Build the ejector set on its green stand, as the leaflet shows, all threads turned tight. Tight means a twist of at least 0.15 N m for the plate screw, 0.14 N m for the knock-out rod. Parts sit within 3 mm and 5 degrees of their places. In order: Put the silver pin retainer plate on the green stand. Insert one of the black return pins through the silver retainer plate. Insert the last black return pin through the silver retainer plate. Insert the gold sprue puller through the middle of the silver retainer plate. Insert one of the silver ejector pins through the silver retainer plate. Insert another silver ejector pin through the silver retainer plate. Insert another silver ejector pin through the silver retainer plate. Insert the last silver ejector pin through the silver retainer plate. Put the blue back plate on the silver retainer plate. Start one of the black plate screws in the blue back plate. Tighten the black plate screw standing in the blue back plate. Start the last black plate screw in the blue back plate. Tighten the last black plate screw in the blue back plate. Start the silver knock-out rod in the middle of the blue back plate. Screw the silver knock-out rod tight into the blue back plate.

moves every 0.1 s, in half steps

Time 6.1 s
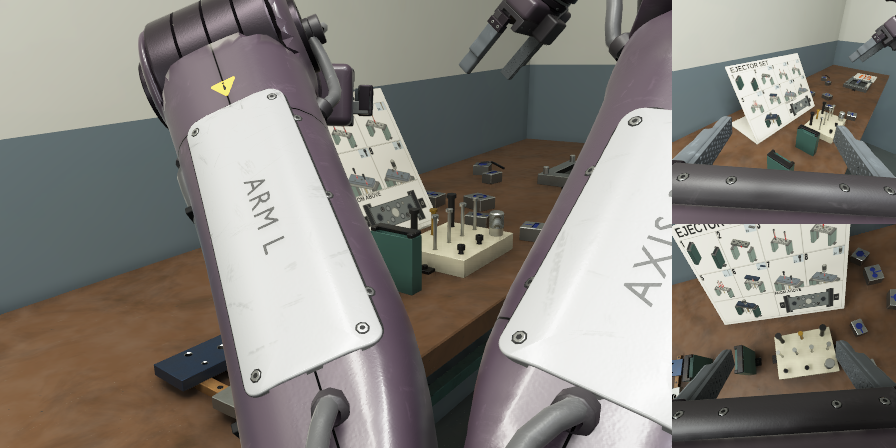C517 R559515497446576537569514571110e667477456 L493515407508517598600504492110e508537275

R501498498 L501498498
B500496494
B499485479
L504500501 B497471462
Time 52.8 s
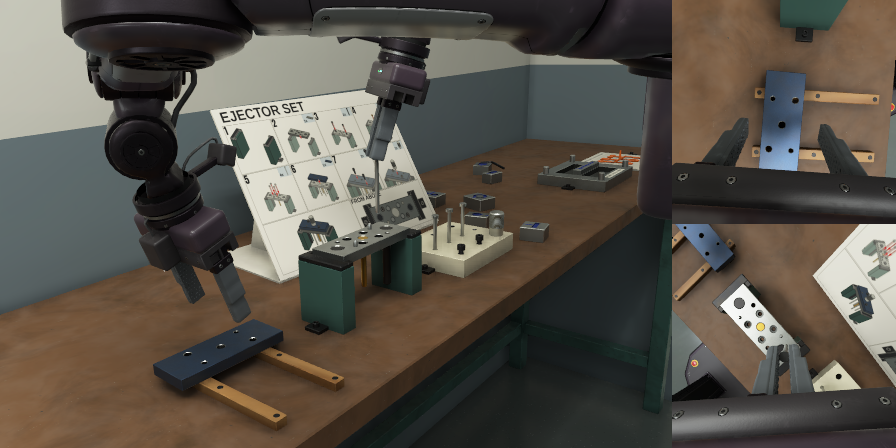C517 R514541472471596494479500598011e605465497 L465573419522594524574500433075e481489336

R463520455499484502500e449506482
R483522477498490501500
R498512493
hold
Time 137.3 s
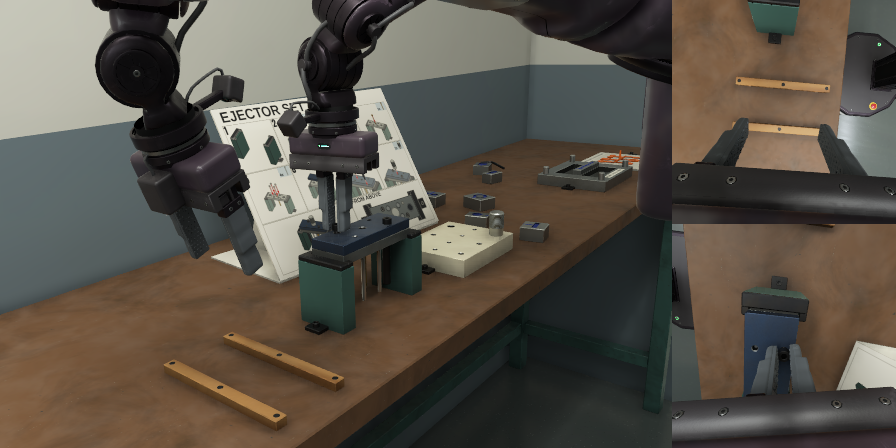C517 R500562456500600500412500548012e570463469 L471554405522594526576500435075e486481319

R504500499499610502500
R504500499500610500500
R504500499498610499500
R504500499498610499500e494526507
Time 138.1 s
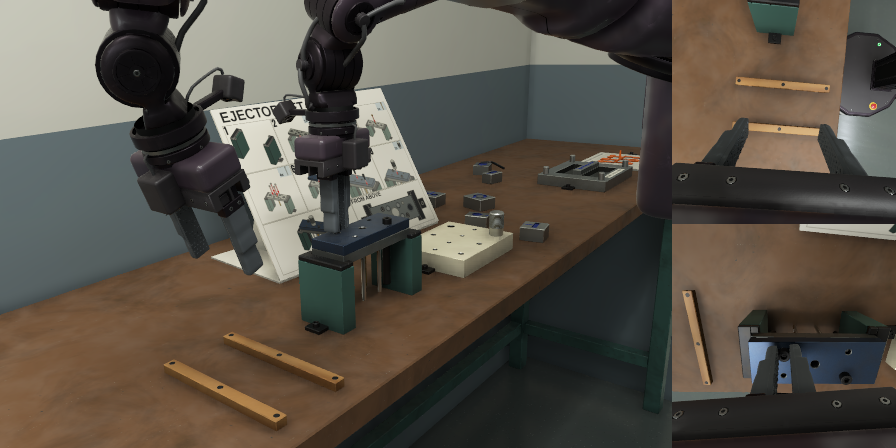C517 R500562456500600500565500576012e570471474 L472554405522594526576500435075e486481319

R504500499498610499500e495508497
R504500499498610499500e495502495
R504500499500612500500e495502495
R504500499500612500500e495502495
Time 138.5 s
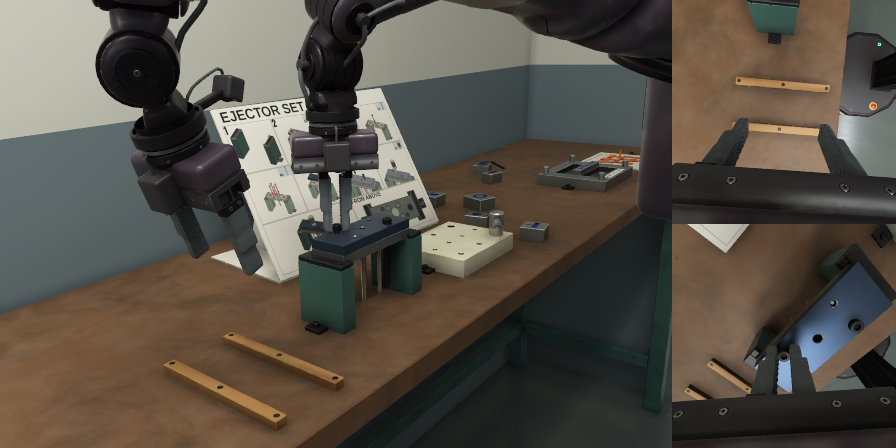C517 R500562456499600500600501502012e570471474 L472554405522594526576500435075e486481319

R502500499500610500500e495504495
R502500499500610500500e495508497
R502500499498610499500e495506497
R502500499498610499500e495502495
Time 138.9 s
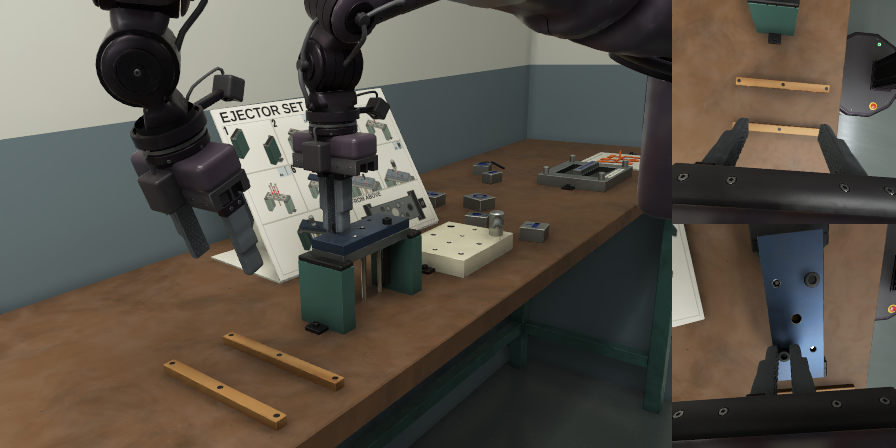C517 R500562456500600500568500427012e570472474 L472554405522594526576500435075e486481319

R502500499500610500500e495504495
R502500499500610500500e495504495
R502500499500610500500e499504498
R502500499500610500500e498508499
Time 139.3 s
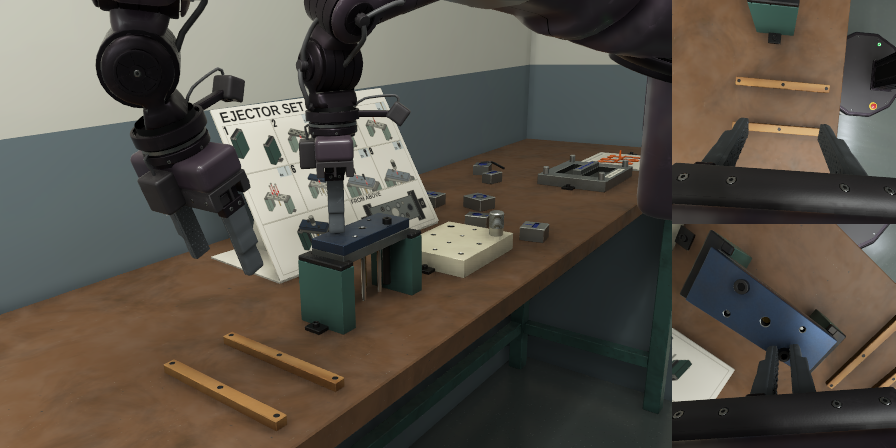C517 R500562456500600500492500400012e570472473 L472554405522594526576500435075e486481319

R502500499498612499500
R502500499498604499500
R502500499499564502500e497516503
R502500499499522502500
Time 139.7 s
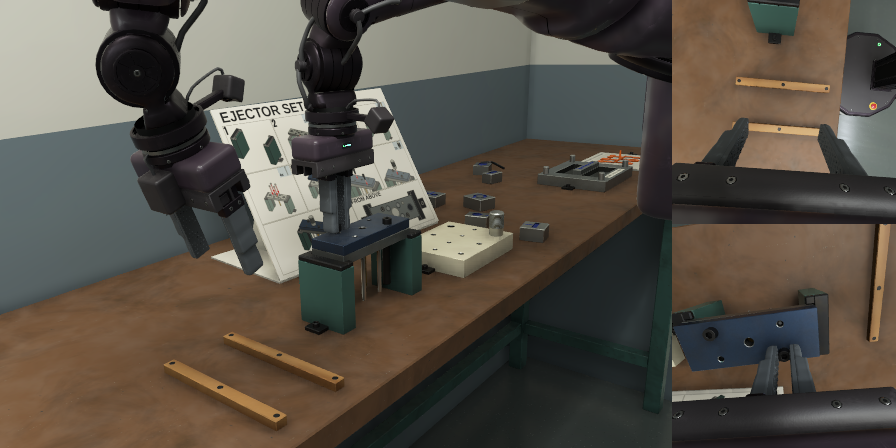C517 R500562456500600500430500428012e570475475 L472554405522594526576500435075e486481319

hold
hold
R502500499500500500510
R502500499500500500507
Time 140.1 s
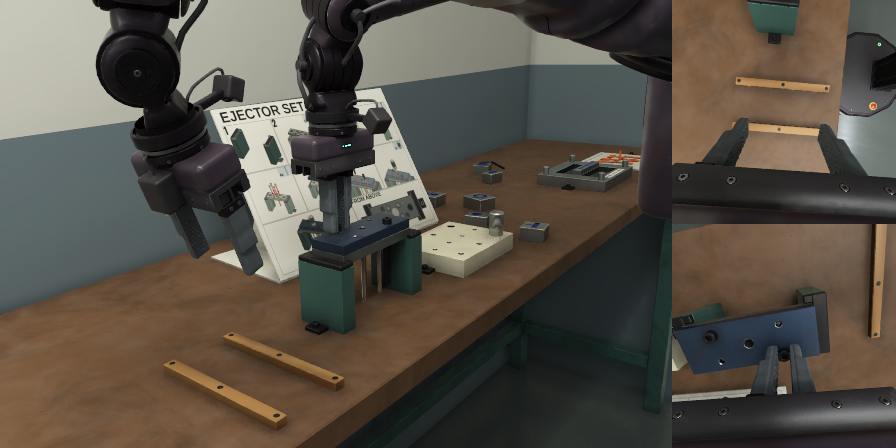C517 R500562456500600500429500430012e570475475 L472554405522594526576500435075e486481319

hold
hold
R504500501500492500500
R506498502499454502500
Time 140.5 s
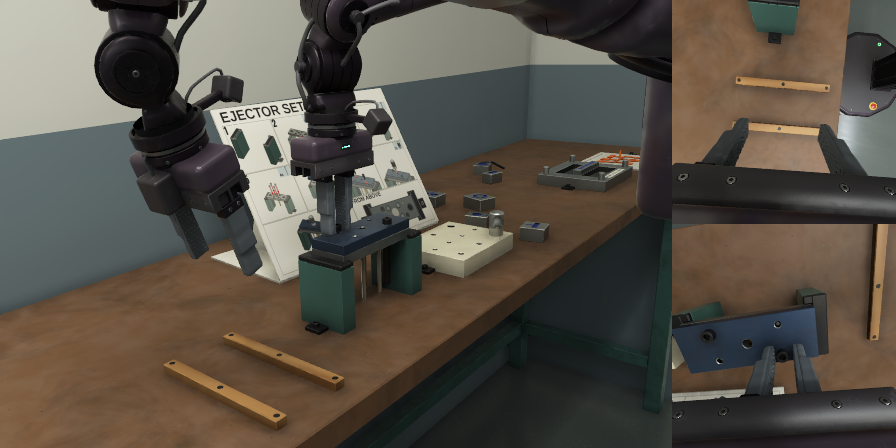C517 R500563455500600500434500425019e570475475 L471554405522594526576500435075e486481319

R506498502499412502500
R504498501500392500500e496474482
R502498501500390500500
R502496499500390500500
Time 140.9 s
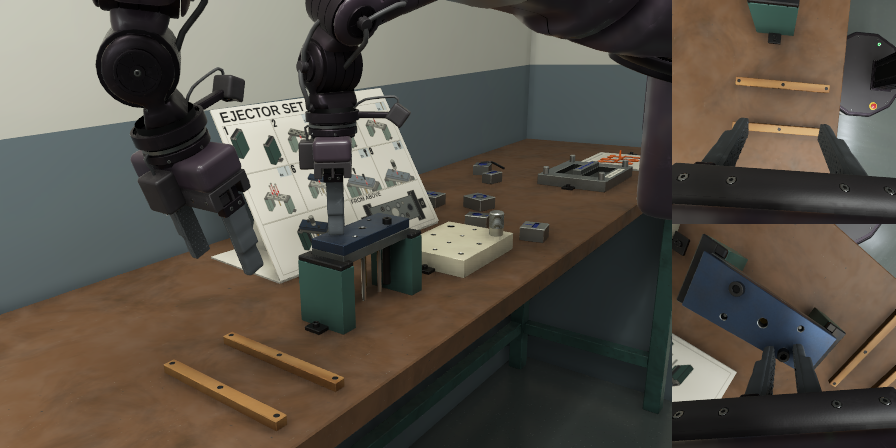C517 R500563455500600500508500400019e570470473 L472554405522594526576500435075e486481319

R504498501502390501500e498472479
R504498501501390502500
R504498501499390502500
R504498501500390500500e497474474
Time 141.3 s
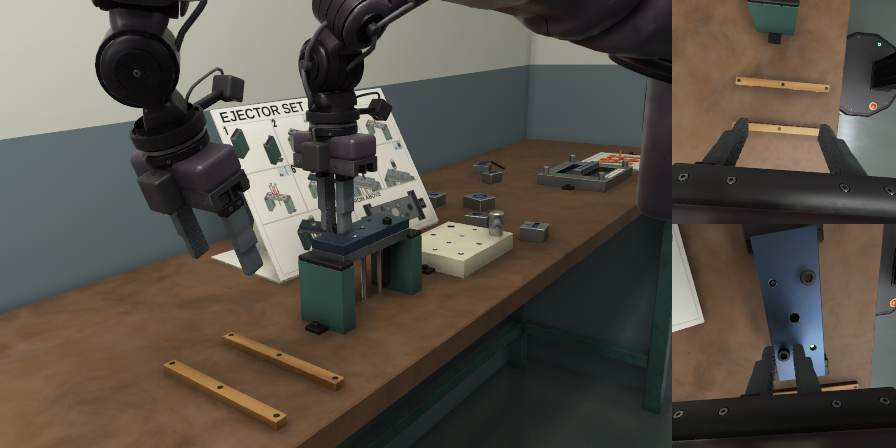C517 R500563456499600500579500439019e571464469 L472554405522594526576500435075e486481319

R504498501500390500500e494480476
R502498499500390500500e495496488
R502500499500390500500e495504495
R504500501501390502500e497504497
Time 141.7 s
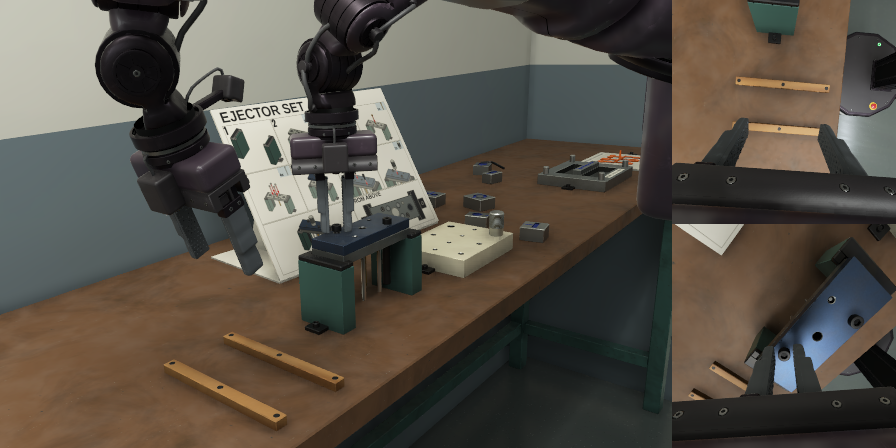C517 R500563455500600500598500518019e570461466 L471554405522594526576500435075e486481319

R504498501501390502500e497504497
R504498499500390500500e495504497
R504498499500390500500e494506498
R504498501500390500500e496506499
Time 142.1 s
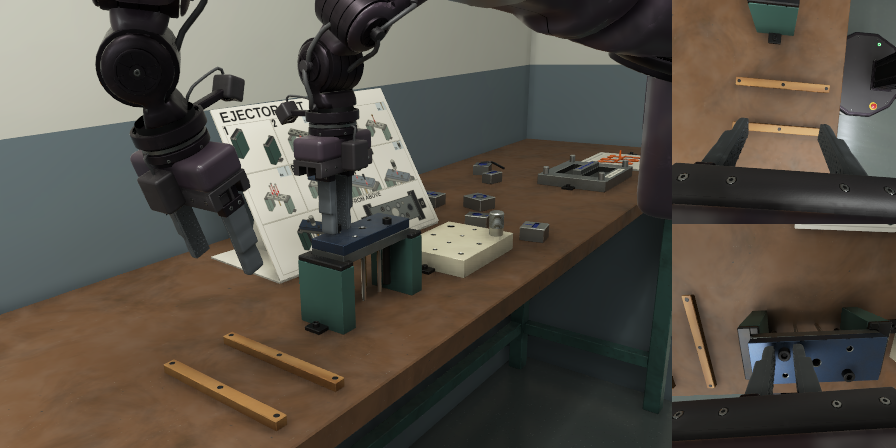C517 R500562455500600500553500585019e570461467 L472554405522594526576500435075e486481319

R504498501500390500500e495504495
R502498501499388502500e495502495
R502500499499388502500e497502495
R504498501502390501500e497504497
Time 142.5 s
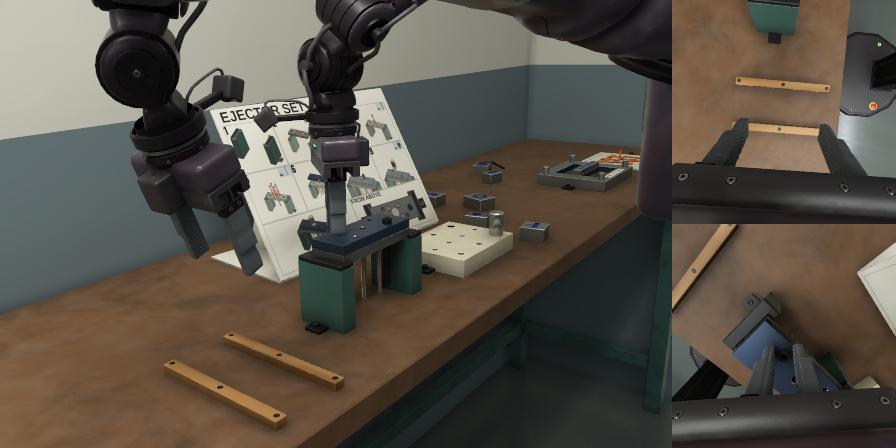C517 R500563456500600500472500596019e571460466 L472554405522594526576500435075e486481319

R504498499502390501500e496506499
R504498499500390500500e495504497
R504500501500390500500e495506497
R502498501500390500500e495504495
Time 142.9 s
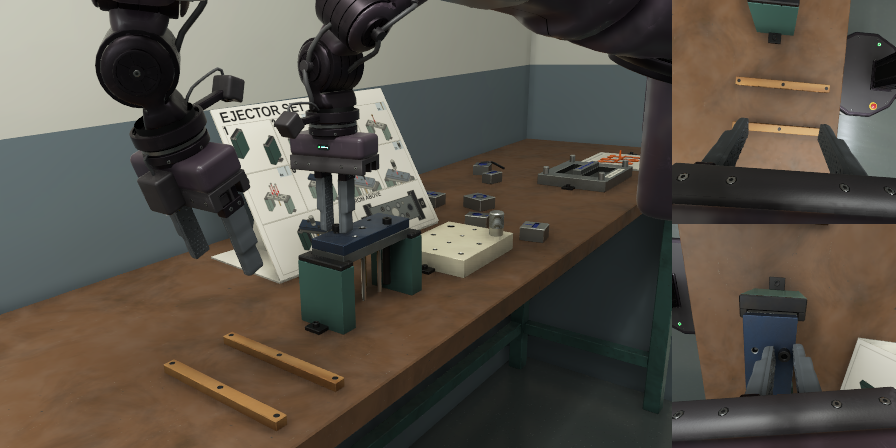C517 R500562456499600500415500553019e571460466 L472554405522594526576500435075e486481319

R504498501500390500500e496500493
R504498501500390500500
R502500499500396500500
R502498499500436500500
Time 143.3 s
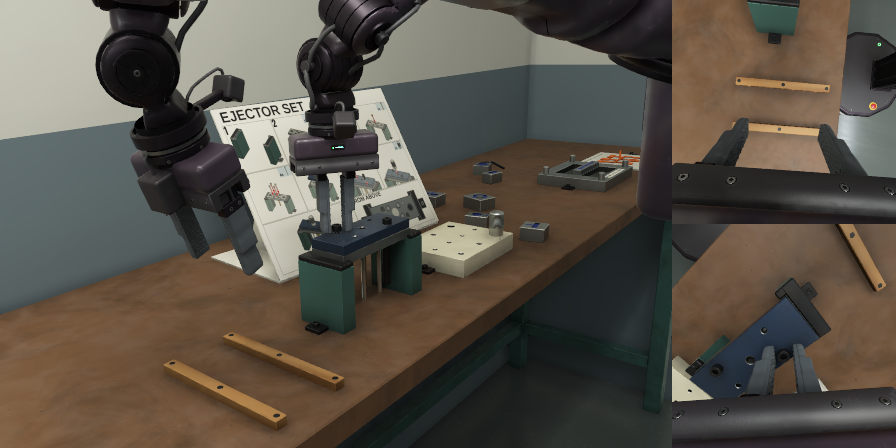C517 R500563456500600500403500474019e570457463 L472554405522594526576500435075e486481319

R504498499499478502500
hold
hold
R502498501500500500481
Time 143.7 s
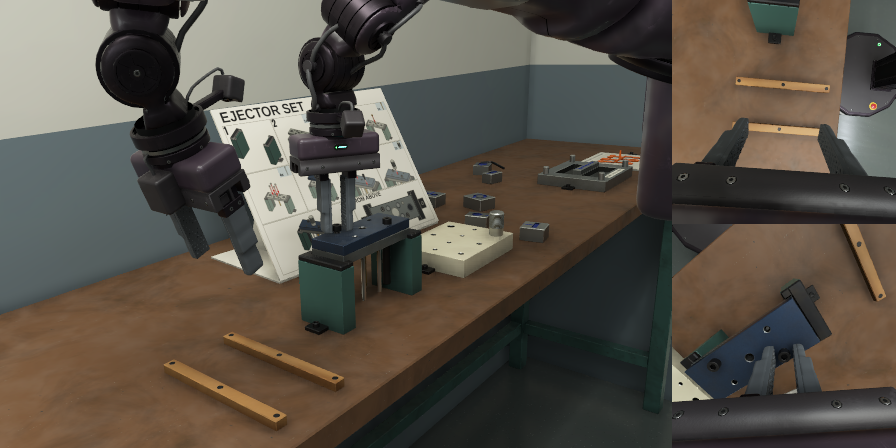C517 R500562456499600500407499464019e571457463 L472554405522594526576500435075e486481319

R502498501
hold
hold
hold
